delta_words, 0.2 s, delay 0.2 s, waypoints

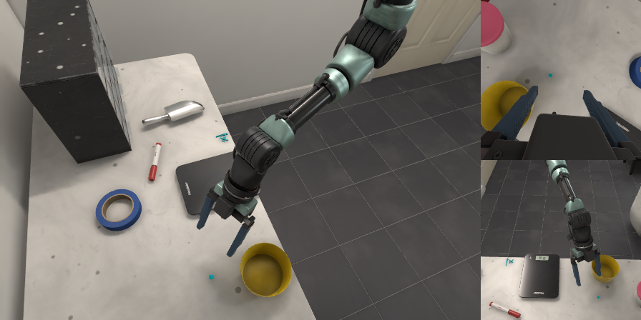R -19 596 211, -29 90 -32, -76 -1 65, 80. Camera 721, 5 82 57, 100 -6 0

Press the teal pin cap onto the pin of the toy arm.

R right 2 down 1 near 1 tipaway 0
